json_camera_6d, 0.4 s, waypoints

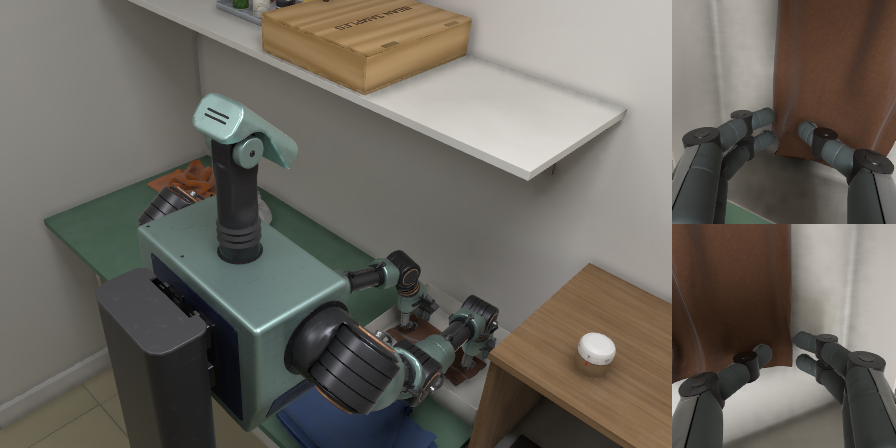R 357 337 1635, 16 57 80, 67 -66 34, 21, tips 0 -20 146, 12 18 147, -12 18 147. L 225 257 1741, 28 63 73, -66 67 -33, 21, tips 0 21 145, 12 -17 146, -12 -16 146. Base. Camera 1243, 4 -81 -58
{"right": {"position": [0.357, 0.337, 1.635], "rotation": [-0.725, -0.485, 0.490, 0.670, -0.662, 0.336], "gripper": 0.021, "thumb": [0.000, -0.020, 0.146], "index": [0.012, 0.018, 0.147], "middle": [-0.012, 0.018, 0.147]}, "left": {"position": [0.225, 0.257, 1.741], "rotation": [0.696, 0.389, -0.603, -0.663, 0.671, -0.332], "gripper": 0.021, "thumb": [0.000, 0.021, 0.145], "index": [0.012, -0.017, 0.146], "middle": [-0.012, -0.016, 0.146]}, "base": [0.000, 0.000, 0.000]}

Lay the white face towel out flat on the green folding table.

{"right": {"position": [0.347, 0.271, 1.570], "rotation": [-0.722, -0.534, 0.440, 0.692, -0.574, 0.438], "gripper": 0.029, "thumb": [0.000, -0.024, 0.146], "index": [0.012, 0.023, 0.147], "middle": [-0.012, 0.023, 0.147]}, "left": {"position": [0.215, 0.190, 1.676], "rotation": [0.673, 0.304, -0.674, -0.694, 0.576, -0.433], "gripper": 0.028, "thumb": [0.000, 0.024, 0.145], "index": [0.012, -0.023, 0.147], "middle": [-0.012, -0.023, 0.147]}, "base": [0.000, 0.000, 0.000]}
